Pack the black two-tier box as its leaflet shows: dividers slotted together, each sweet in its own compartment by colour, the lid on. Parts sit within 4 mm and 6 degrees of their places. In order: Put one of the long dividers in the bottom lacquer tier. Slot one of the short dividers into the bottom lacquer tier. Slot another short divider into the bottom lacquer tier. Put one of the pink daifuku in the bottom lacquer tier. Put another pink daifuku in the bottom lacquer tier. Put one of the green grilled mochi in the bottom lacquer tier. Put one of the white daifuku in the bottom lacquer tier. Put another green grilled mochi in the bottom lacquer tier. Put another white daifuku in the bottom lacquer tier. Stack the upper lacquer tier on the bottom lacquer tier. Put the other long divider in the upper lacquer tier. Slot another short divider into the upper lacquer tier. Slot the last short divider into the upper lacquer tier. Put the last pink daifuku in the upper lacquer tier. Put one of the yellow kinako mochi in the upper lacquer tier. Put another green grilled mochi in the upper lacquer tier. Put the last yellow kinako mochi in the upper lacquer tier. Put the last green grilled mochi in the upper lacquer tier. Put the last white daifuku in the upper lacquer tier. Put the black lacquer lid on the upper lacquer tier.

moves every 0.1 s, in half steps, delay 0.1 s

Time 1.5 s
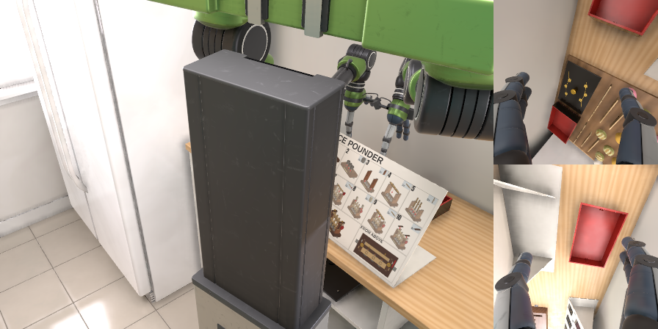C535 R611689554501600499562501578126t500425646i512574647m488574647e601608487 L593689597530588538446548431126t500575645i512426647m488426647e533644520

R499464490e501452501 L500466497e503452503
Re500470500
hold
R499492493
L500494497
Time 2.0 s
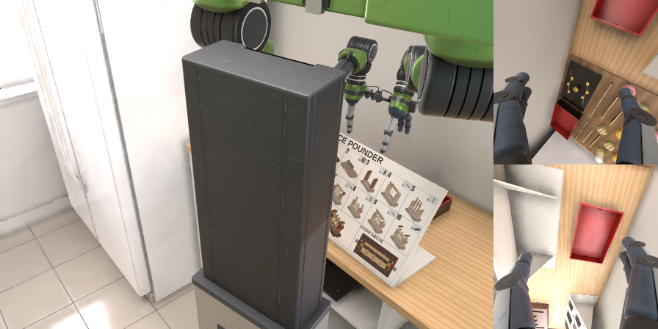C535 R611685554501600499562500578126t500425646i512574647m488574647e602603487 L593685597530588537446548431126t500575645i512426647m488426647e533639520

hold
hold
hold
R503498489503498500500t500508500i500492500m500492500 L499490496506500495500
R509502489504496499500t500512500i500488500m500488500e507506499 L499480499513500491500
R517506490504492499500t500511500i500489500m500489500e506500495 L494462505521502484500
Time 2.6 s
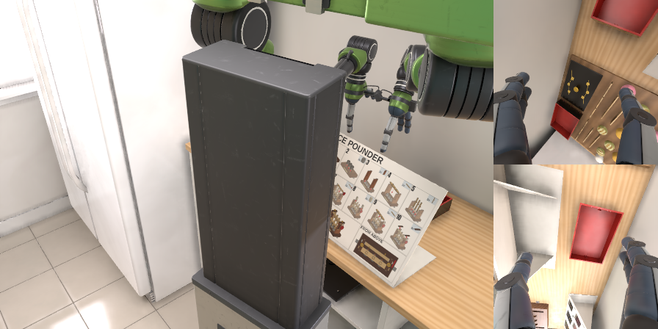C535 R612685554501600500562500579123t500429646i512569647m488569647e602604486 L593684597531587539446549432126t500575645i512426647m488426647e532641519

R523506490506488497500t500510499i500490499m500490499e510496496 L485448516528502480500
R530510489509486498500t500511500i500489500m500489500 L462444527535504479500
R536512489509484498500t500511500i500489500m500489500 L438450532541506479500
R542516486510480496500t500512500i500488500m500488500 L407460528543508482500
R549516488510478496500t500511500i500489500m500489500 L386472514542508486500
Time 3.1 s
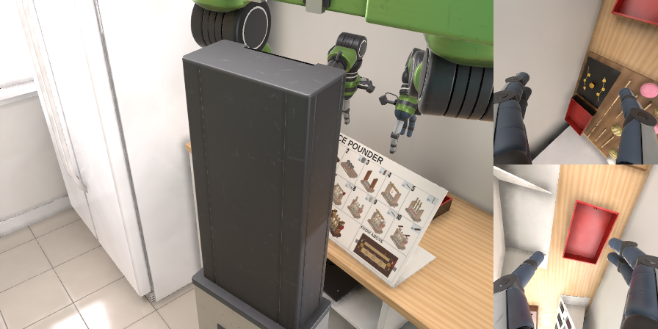C535 R617688553502600504555495583088t500447646i512552647m488552647e604606485 L587675602542572554452569446126t500575645i512426647m488426647e522649512

R556520487513474496500t500511500i500489500m500489500 L374480490537506490500
R561522487513472496500t500511500i500488500m500488500 L372488463531504496500
R564524487514470495500t500511500i500488500m500488500 L377494433524500500500
R567524485516470497500t500512500i500488500m500488500 L387496411515498502500
R572522484517468495500t500512500i500488500m500488500 L402502395508496503500
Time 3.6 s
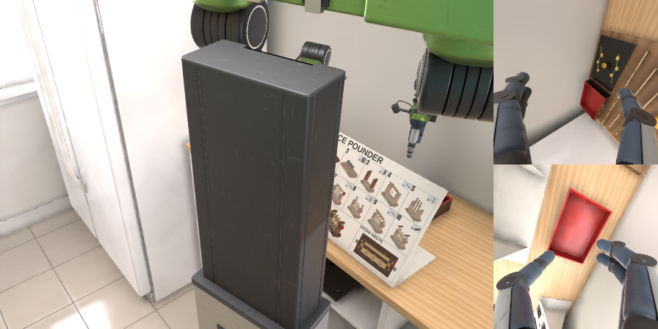C535 R629693553502599513539487591054t500463646i512535647m488535647e609607483 L563672598548557567454581464126t500575645i512426647m488426647e506661494

R573522479519468497500t500513500i500488500m500488500 L411506384504494504500
R575522475520466495500t500513500i500487500m500487500 L422512376500492506500
R575518472520466495500t500504499i500497499m500497499 L430518372495492507500
R572514467522466494500t500511496i500491497m500491497 L437524371493492507500
R568508462522466494500t500503499i500498499m500498499 L440532371488492508500
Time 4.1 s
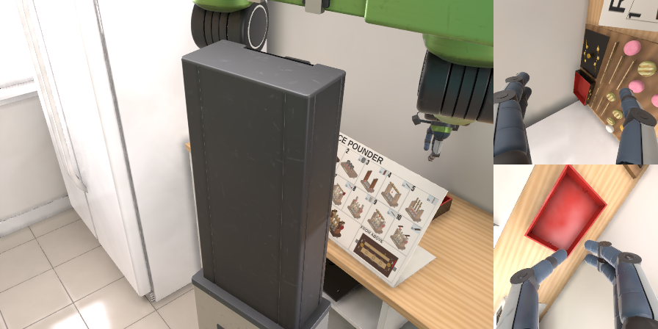C535 R644697550500597526517475595025t500479645i512521646m488521646e613621474 L547674575543557570453580463126t500575645i512426647m488426647e493665470

R562504455523466495500t500511497i500491498m500491498 L444540370487492509500
R559498449521466497500t500516494i500487496m500487496 L447546373484492509500
R557494440521468497500t500498501i500502501m500502501 L449554373484494509500
R553488436521468497500t500503500i500497500m500497500 L451558377483494510500
R550484430521468497500t500490505i500506503m500506503 L451562377481494512500
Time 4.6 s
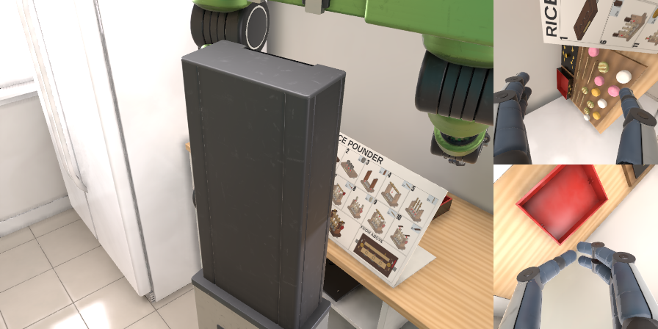C535 R656697541494592539495460592005t500490642i512512644m488512644e615636459 L536683550536566566451574453126t500575645i512426647m488426647e481662449

R546480429520470498500 L450564380480494513500
R543478426520470498500 L449566381478496512500
R540476425518472499500 L445566383477496513500
R538476425518472499500 L443564384475498512500
R536474427518472499500 L442564383473498511500
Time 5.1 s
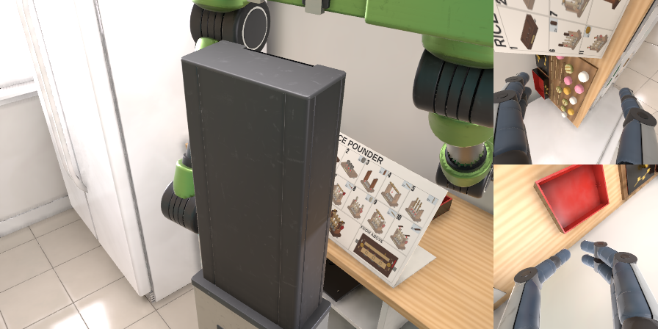C535 R665693528486586550476448582015t500483646i512515646m488515646e616645446 L526697526528577557447562442126t500575645i512426647m488426647e467654435

R535476428518474499500 L440562384471496510500
R534476431518474499500 L439562382468496510500
R531476436516476499500 L438560384466496510500
R527478443514478501500 L437556387466496510500
R522480450511482501500 L439552394467496511500
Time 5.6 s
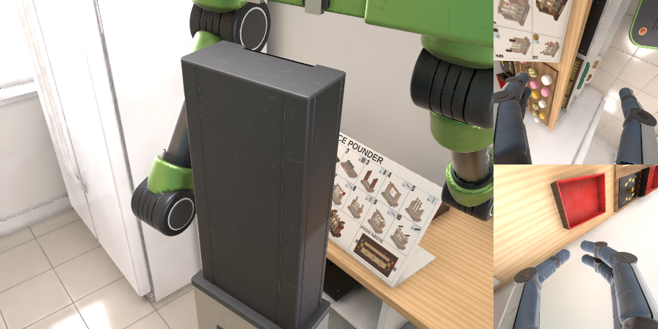C535 R671689516477580556463440571015t500483646i512516646m488516646e617649438 L515708505522588542445547431126t500575645i512426647m488426647e458647427

R520484457511484501500 L442550401468498510500
R516486464508488500500 L450544416473498509500
R513488469508490500500 L459534432476498506500
L471522453
R503496489503496500500
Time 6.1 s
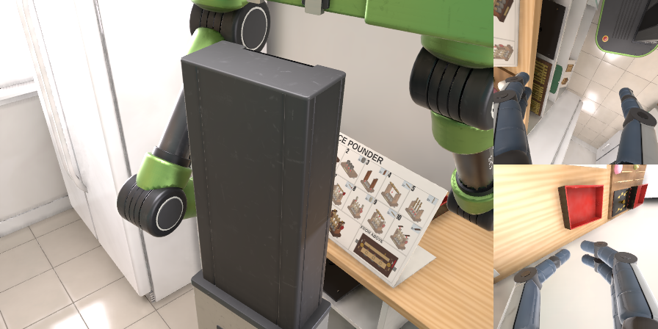C535 R676686507470575559456435562015t500483646i512516646m488516646e619650432 L504718485515596523444527422126t500575645i512426647m488426647e456640418

L492504488496500501500
hold
L499500499
hold
L499500499
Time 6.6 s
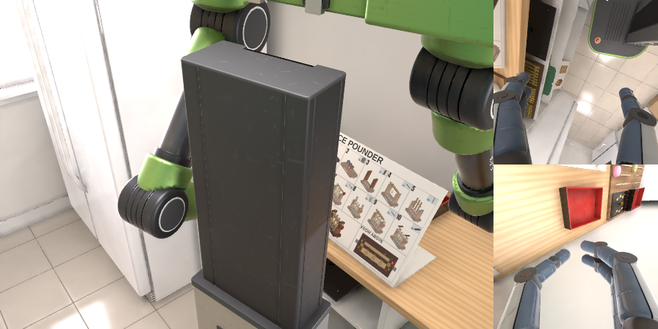C535 R676686506470575559456434561015t500483646i512516646m488516646e619650432 L503719483514597520444525421126t500575645i512426647m488426647e456640418

hold
hold
R497496497
L496500498
R496496498
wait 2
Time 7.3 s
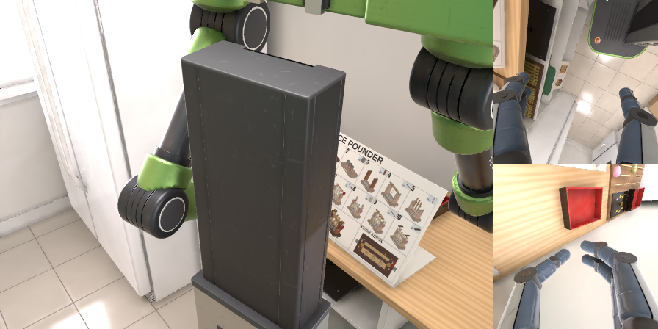C535 R676685506470575559456434561015t500483646i512516646m488516646e619651432 L503720483514597520444525421126t500575645i512426647m488426647e456640417

hold
B499504504
B496514516
B492529531
R487494504 B488542545
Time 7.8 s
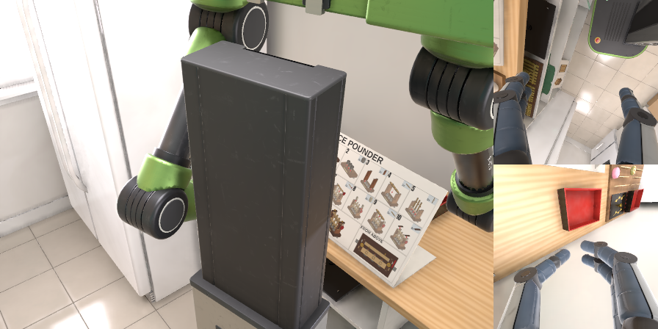C535 R673686510468575559455434560015t500483646i512516646m488516646e616651435 L500719483513597521445525420126t500575645i512426647m488426647e454640417

B485550555
B484553559
B485551556
B487544548
B490532536
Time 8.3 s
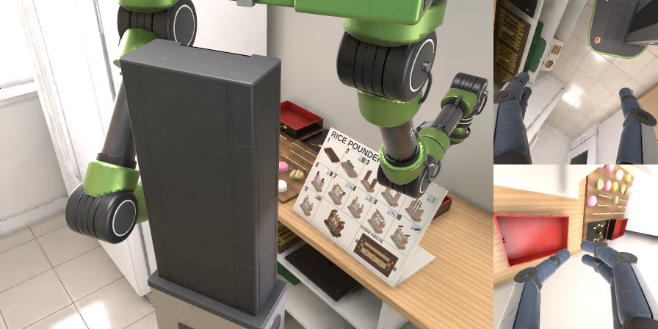C535 R624685547458575551443435550015t500483646i512516646m488516646e586651461 L460720487510597523463525411126t500575645i512426647m488426647e431639412

B494517520
L514496495 B501506509
B510505512
B520511523
B529519536
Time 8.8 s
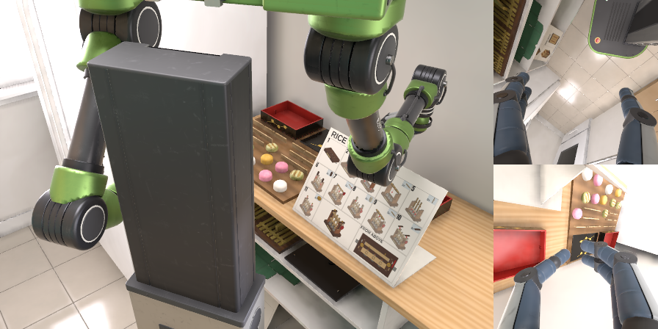C535 R605685560453574547439434544015t500483646i512516646m488516646e572651477 L447719486507597524471525408126t500575645i512426647m488426647e422640411

B537526547
B543532556
B548536563
B551538567
B552538569
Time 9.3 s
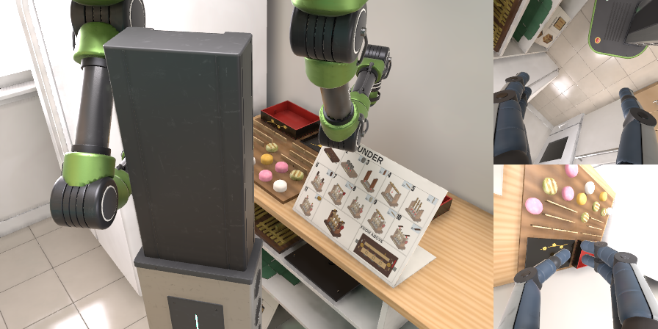C535 R567685610445575536431434531015t500483646i512516646m488516646e551651522 L428720505503597524490525404126t500575645i512426647m488426647e420640426

B552537568
B550535565
B545532560
B539528552
B533523542
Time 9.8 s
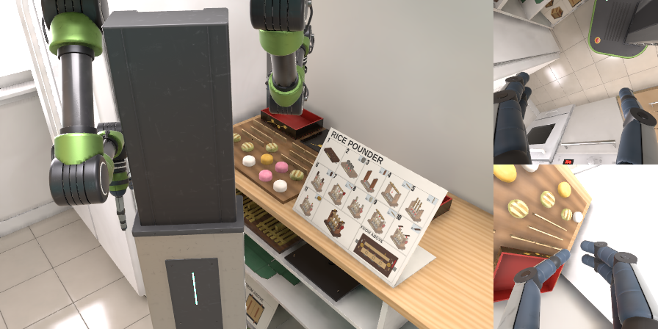C535 R517686652438575523426434515015t500483646i512516646m488516646e525651558 L405720519497597524512524404126t500575645i512426647m488426647e415639438

B524516531
B514509519
hold
R510498493
hold
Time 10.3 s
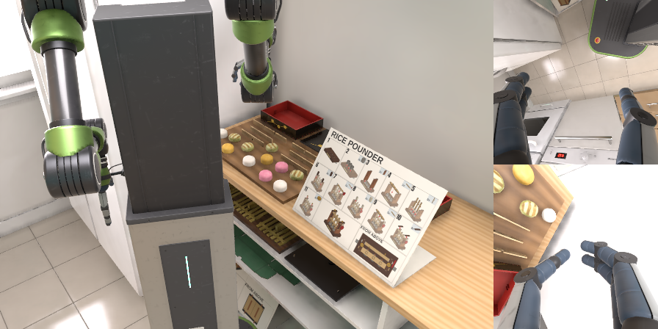C535 R491685667436575517425434508015t500483646i512516646m488516646e509651574 L392720523495597524521525405126t500575645i512426647m488426647e411639444

hold
hold
hold
hold
hold
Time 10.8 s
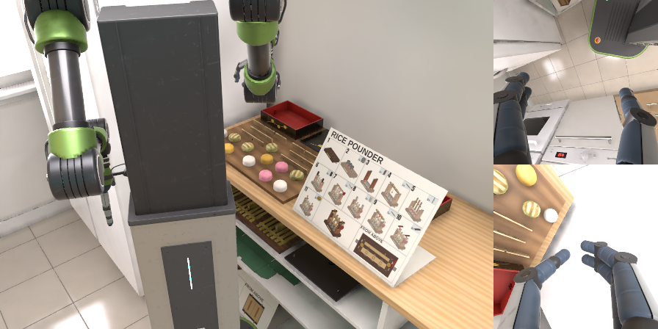C535 R492685667436575517425434508015t500483646i512516646m488516646e509651575 L393719523494597524521525405126t500575645i512426647m488426647e411640444

hold
hold
hold
hold
hold
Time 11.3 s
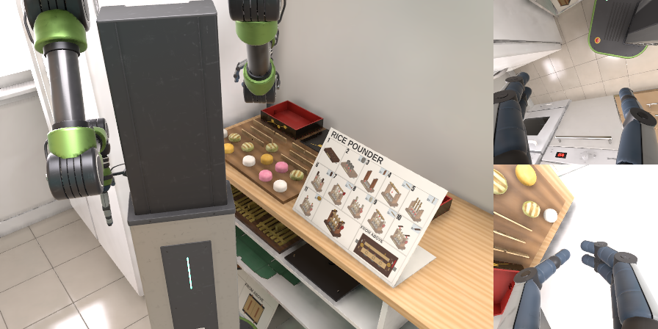C535 R492685666436575517425434508015t500483646i512516646m488516646e509651575 L393719523494597524521525405126t500575645i512426647m488426647e411640444

R512508489500496497500
R529520476499490493500
R554538462499482487500
R573554447499474482500
R591568436501468477500
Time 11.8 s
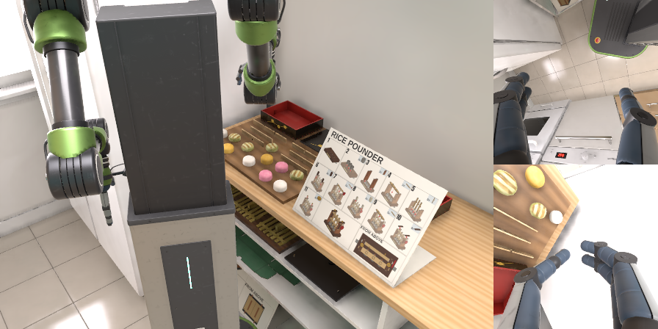C535 R497689663438578513422437503015t500483646i512516646m488516646e510652572 L393719523495597524521525405126t500575645i512426647m488426647e411640444

R603576428501464475500
R607582424501462472500
R610584422500460470500
R611584420501460469500
R611584420503460470500
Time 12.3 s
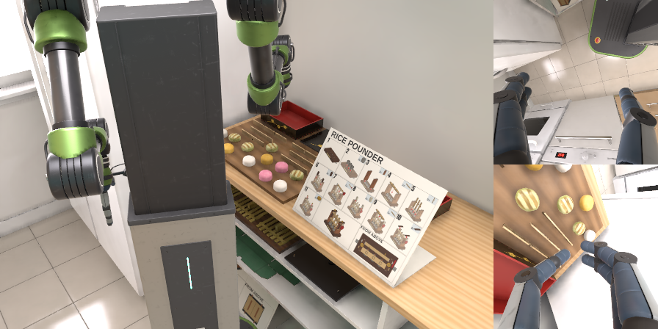C535 R518705649451587499414452482015t500483646i512516646m488516646e513657562 L393719523495597524521525405126t500575645i512426647m488426647e411640444

R610582419503460470500
R610582419506462471500
R610582419506462471500
R609582420507462472500
R601578424507462472500
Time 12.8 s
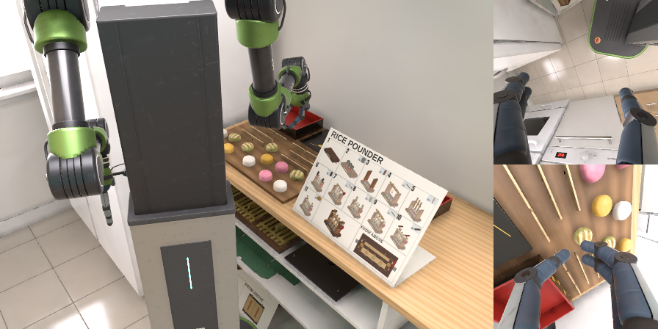C535 R538720635468594491414467460015t500483646i512516646m488516646e514661551 L393719523495597524521525405126t500575645i512426647m488426647e411640444

R591570431507466475500
R573558444505474479500
R556542457505480485500
R534524475503488489500
R516512485
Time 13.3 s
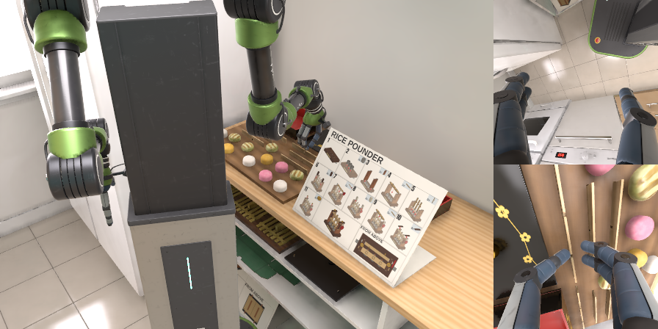C535 R556734623485598490421482441015t500483646i512516646m488516646e514663542 L393719523494597524521525405126t500575645i512426647m488426647e411640444

hold
hold
hold
R499514499
R500526497
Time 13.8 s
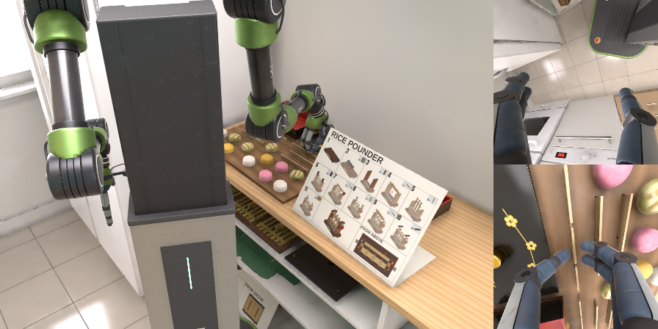C535 R558735621488599490422485439015t500483646i512516646m488516646e513663540 L393719523494597524521525405126t500575645i512426647m488426647e411640444

R500534497500502500500
R500532497
R499522499
R499512499
hold
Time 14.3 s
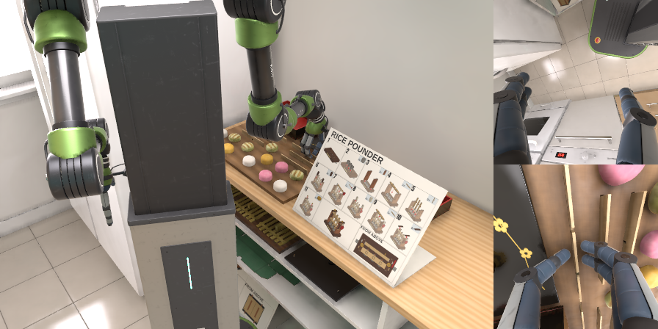C535 R558741621488599490422484440015t500483646i512516646m488516646e514663541 L393719523494597524521525405126t500575645i512426647m488426647e411640444

Rt500505500i500497500m500497500
Ri500496500m500496500
Rt500506500i500496500m500496500
Rt500506500i500496500m500496500
Rt500506500i500496500m500496500
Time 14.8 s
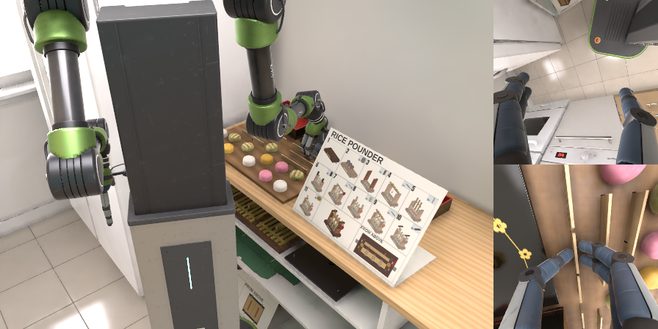C535 R558741621488599490422485440006t500488646i512512646m488512646e514663541 L393719523494597524521525405126t500575645i512426647m488426647e411640444

Rt500506499i500496500m500496500
Rt500501499i500495500m500495500
Rt500509495i500494497m500494497
Rt500518490i500487494m500487494
Rt500526485i500483491m500483491
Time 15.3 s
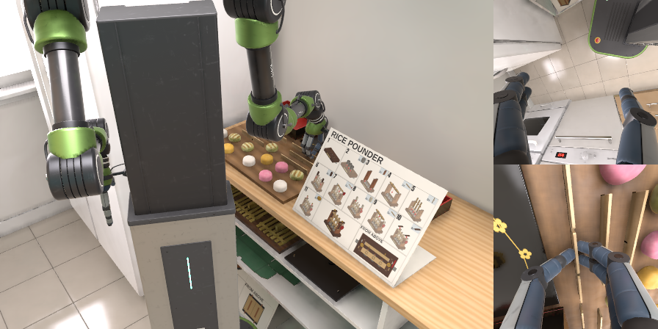C535 R558741621488599490422485440000t500492645i512509646m488509646e514663541 L393719523494597524521525405126t500575645i512426647m488426647e411640444

Rt500524486i500483491m500483491
hold
Rt500522487
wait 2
R499488499
R499476499
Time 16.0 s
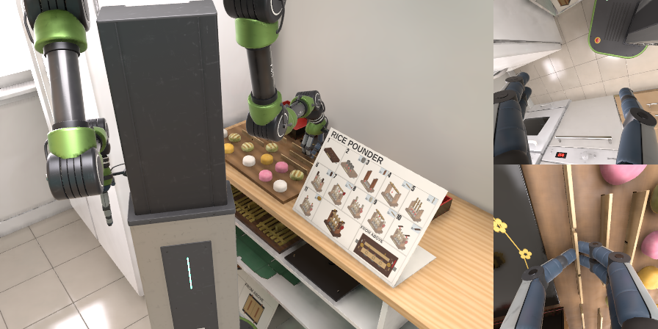C535 R558741621488599490422485440000t500494644i512509646m488509646e514663541 L393719523494597524521525405126t500575645i512426647m488426647e411640444

R503454497500502500500
R509438495500508500500
R523430487500522503500
R542432478500538503500
R561438466500556503500
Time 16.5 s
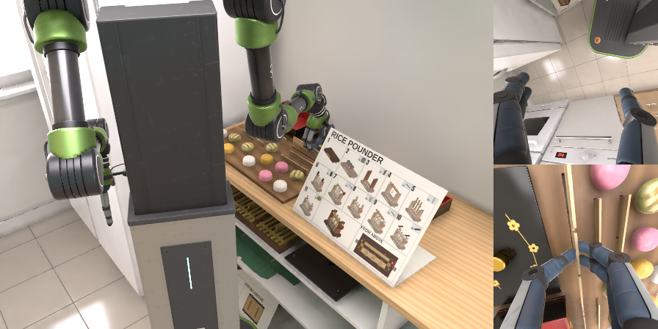C535 R560733620487599491419485443000t500494644i512509646m488509646e513663540 L393719523494597524521525405126t500575645i512426647m488426647e411640444

R577442457500572503500
R592442446500586503500
R602442440500596503500
R609444433497602503500
R611446429497606503500
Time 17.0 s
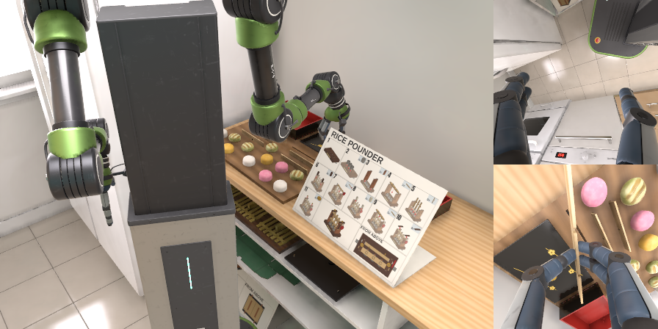C535 R575721612482598499402482487000t500494644i512509646m488509646e517663541 L393719523494597524521525405126t500575645i512426647m488426647e411640444

R608450426497608503500
R607456424496608504500
R603468423496608504500
R600480420496608504500
R596494418497608503500
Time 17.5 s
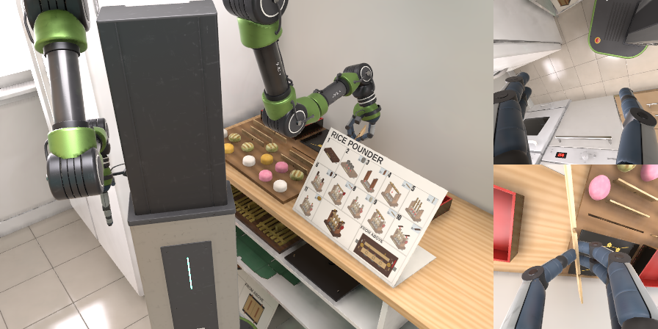C535 R596712599483598511420480556000t500494644i512509646m488509646e528660545 L393719523494597524521525405126t500575645i512426647m488426647e411640444

R593506418497608503500
R590520418496608501500
R588530415496608501500t500521488i500482491m500482491
R582542415497608500500
R576552414496608498500
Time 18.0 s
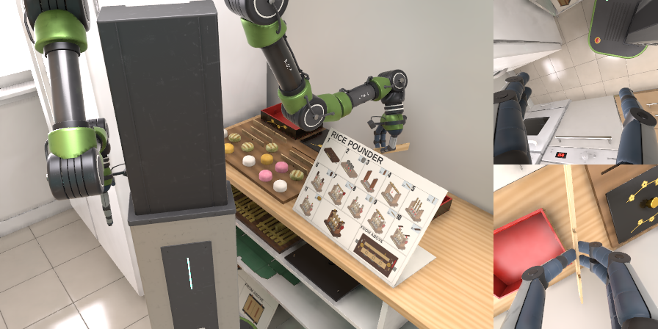C535 R617715581494598520486480597000t500494644i512509646m488509646e544654546 L393719523494597524521525405126t500575645i512426647m488426647e411640444

R568556417496606498500
R558554421496604498500
R543546426494596500500
R530538432494588500500
R518526443494574500500
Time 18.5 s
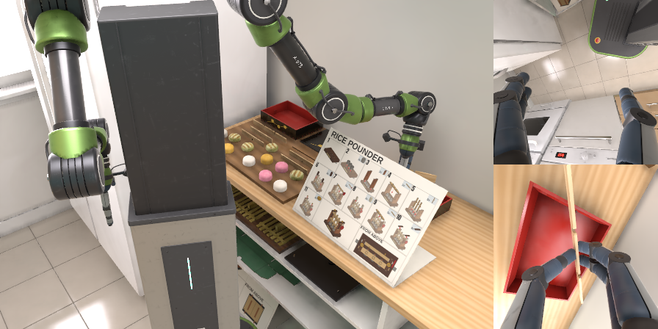C535 R630726566508598516552482583000t500494644i512509646m488509646e557648543 L393719523494597524521525405126t500575645i512426647m488426647e411640444

R509518451496562501500
R505508463496546501500
R500504473497534503500
R499500484499522501500
hold
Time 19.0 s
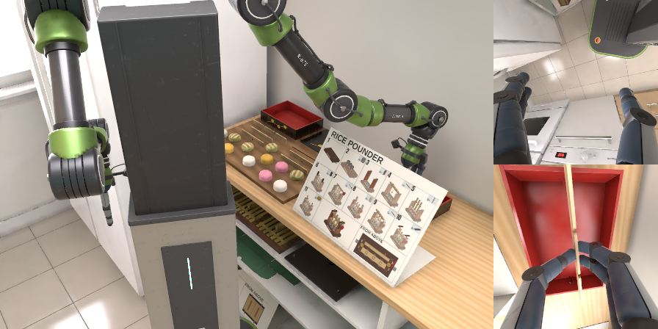C535 R632729558512599510578484560000t500494644i512509646m488509646e560646541 L393719522494597524521525405126t500575645i512426647m488426647e411640445

hold
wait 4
R499498501
R497498503
hold
hold
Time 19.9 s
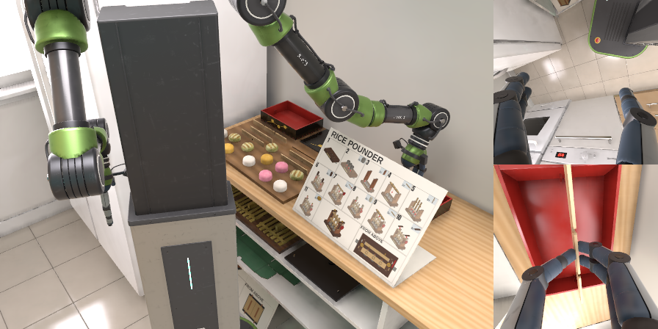C535 R633729557512599509581485556000t500494644i512509646m488509646e561645540 L393719523494597524521525405126t500575645i512426647m488426647e411640445

Rt500520489i500481490m500481490
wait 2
R497498497499500499500
R496498493497500494500
R496500490496500493500
R495506491
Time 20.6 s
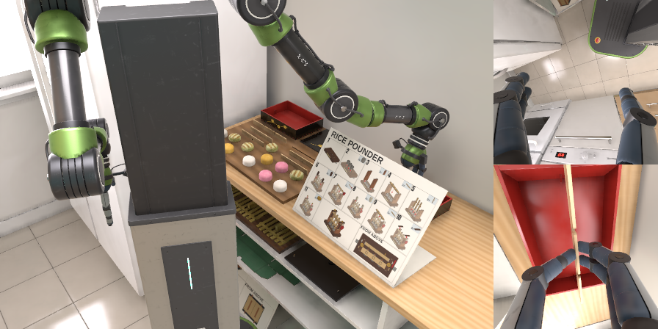C535 R632729557514599508581484556000t500494644i512508646m488508646e559647540 L393719523494597524521525405126t500575645i512426647m488426647e411640445

R496510496
R497512500
R497510503
R495506507
R493506507
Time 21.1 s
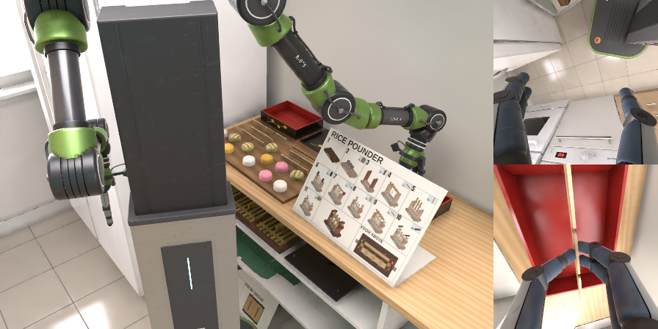C535 R632731556515599507581483557000t500494644i512508646m488508646e559647540 L393719523494597524521525405126t500575645i512426647m488426647e411640444

R494508505503500500500
R496510501504500502500
R499510499506500503500
R499512499
R499514499
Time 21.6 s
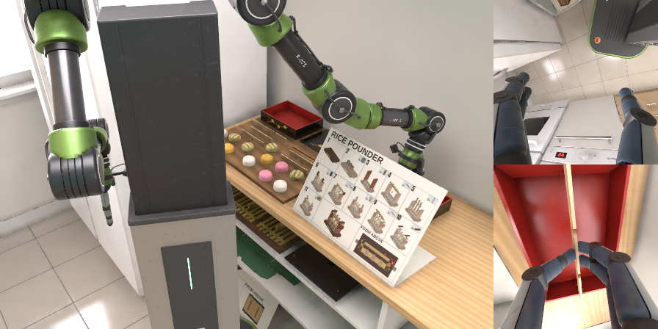C535 R632733557514599509581483556000t500494644i512508646m488508646e560646540 L393719522494597524521525405126t500575645i512426647m488426647e411640445

R499514499501500501500
R499514499
R499510499
R500508500
R501504501
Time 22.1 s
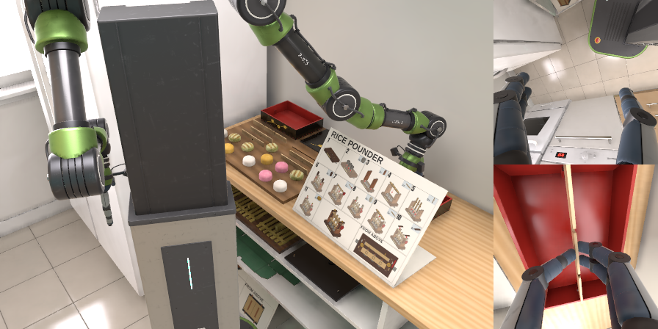C535 R632736557513599510581483556000t500494644i512508646m488508646e562644540 L393719523494597524521525405126t500575645i512426647m488426647e411640445

R504502504
R503502503
R499502501
R494502497
R490502495
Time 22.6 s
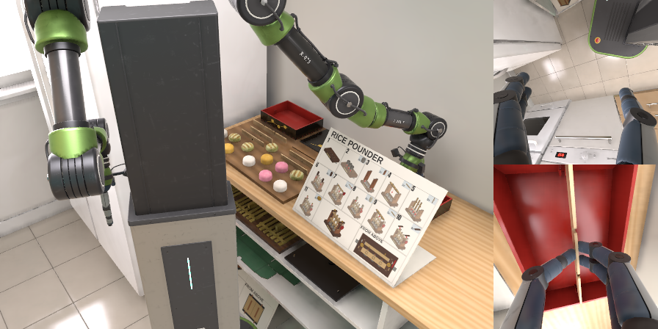C535 R633737557513599510581483556000t500493644i512509646m488508646e564643541 L393719523494597524521525405126t500575645i512426647m488426647e411640445

R489502494
R494502497
R499504499
R501506501
R501506501
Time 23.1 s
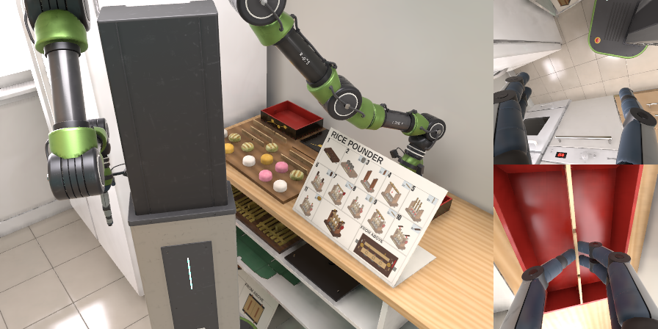C535 R632738556513599510581483556000t500493644i512508646m488508646e563643541 L393719523494597524521525405126t500575645i512426647m488426647e411640445

R500508503
R499508501
R497512500
R497512500
R497512500
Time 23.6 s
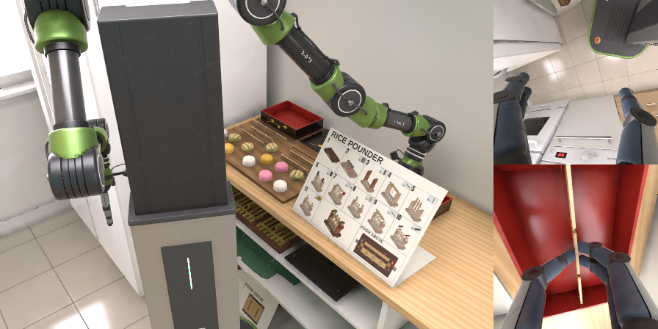C535 R632741557513599510581483556000t500493644i512508646m488508646e566641541 L393719523494597524521525405126t500575645i512426647m488426647e411640445

R497510500t500511495i500489495m500489495
Rt500501500i500499500m500499500
Rt500499500i500501500m500501500
Rt500498500i500503500m500503500
Rt500497499i500503499m500503499
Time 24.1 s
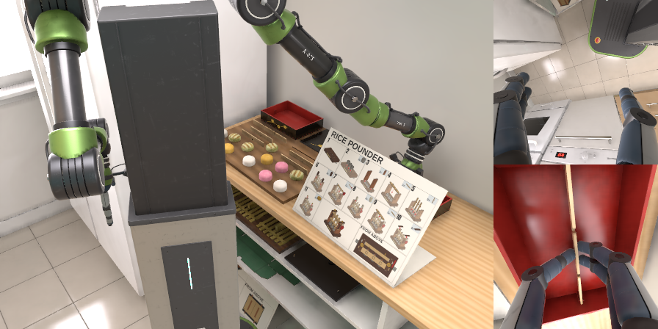C535 R632742557513599510581483556001t500492645i512510646m488510646e567640542 L393719523494597524521525405126t500575645i512426647m488426647e411640445

R499500499i500503500m500503500
Rt500498500i500502500m500502500
Rt500497501
Rt500497501m500501501
Rt500497501i500501501
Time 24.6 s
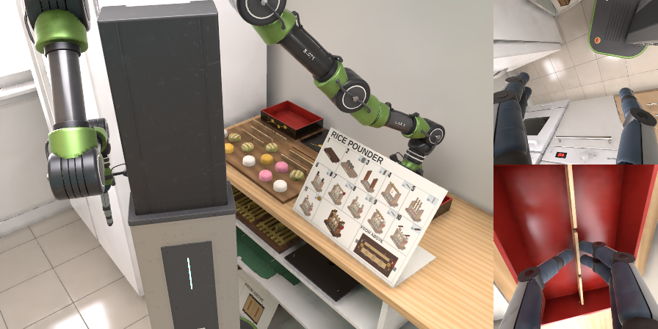C535 R632743557513599510581483556008t500487645i512513646m488513646e568639542 L393719523494597524521525405126t500575645i512426647m488426647e411640444

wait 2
R497488500t500499500
R497476500
R497458500
R499440501501498499500t500498500i500502500m500502500
R504430504503490497500
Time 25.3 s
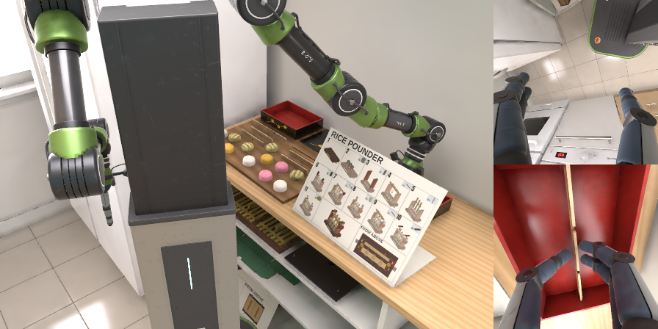C535 R632739557513599510581483556012t500485646i512514647m488514647e563644540 L393719523494597524521525405126t500575645i512426647m488426647e411640445

R510428508506478495500t500498500
R518448516508460490500
R523470525510442488500
R522486534510426488500
R517490539510414488500
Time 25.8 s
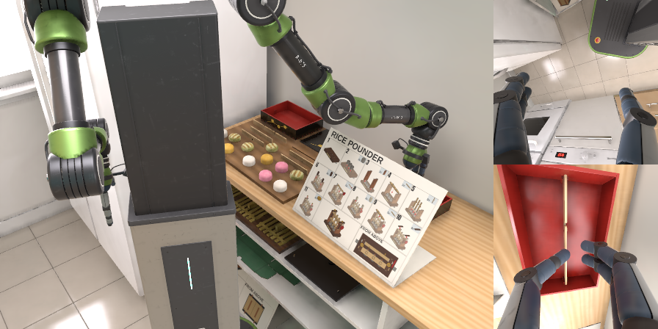C535 R635728560515597518565476572016t500483646i512516647m488516647e558647540 L393719522494597524521525405126t500575645i512426647m488426647e411640444

R504482543508404490500
R486472547505400493500
R464454552502398496500
R442440555499398499500
R416430560497396500500
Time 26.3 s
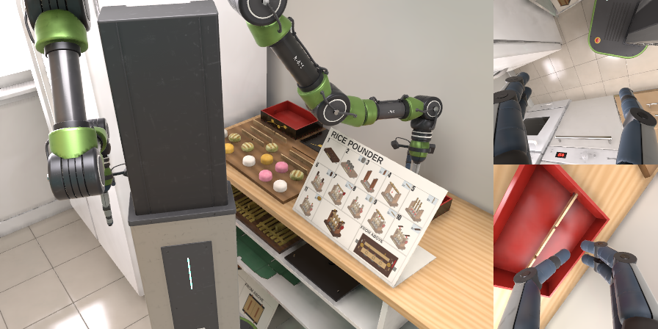C535 R635724568505596529514471595016t500483646i512516647m488516647e554650542 L393719523494597524521525405126t500575645i512426647m488426647e411640444

R394430561496396498500
R377442561496396498500
R367460562496398496500
R364482561497398494500
R367502562498398491500
